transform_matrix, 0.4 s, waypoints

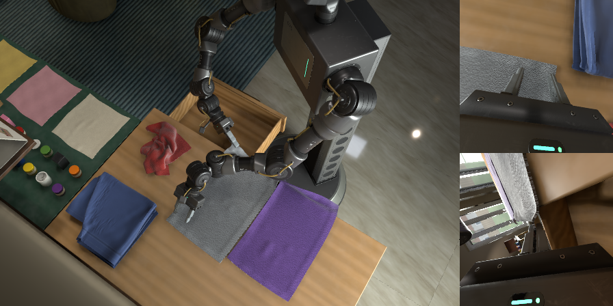R 358 -6 818, -26 84 -47, 14 -45 -88, 3. L 672 220 852, 52 31 -80, 49 -87 -3, 49. Base. Camera 667 831 2482, -15 -43 -89, -93 37 -3
right matrix: 0.956 0.138 -0.257 0.358 0.292 -0.452 0.843 -0.006 0.000 -0.881 -0.472 0.818; gripper: 0.003
left matrix: 0.703 0.487 0.518 0.672 0.373 -0.873 0.314 0.220 0.605 -0.028 -0.796 0.852; gripper: 0.049
base: 0.000 0.000 0.000

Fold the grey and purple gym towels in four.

right matrix: 0.956 0.141 -0.258 0.357 0.293 -0.450 0.843 -0.006 0.003 -0.882 -0.472 0.818; gripper: 0.000
left matrix: 0.681 0.504 0.530 0.698 0.395 -0.863 0.314 0.209 0.616 -0.005 -0.787 0.840
base: 0.000 0.000 -0.001
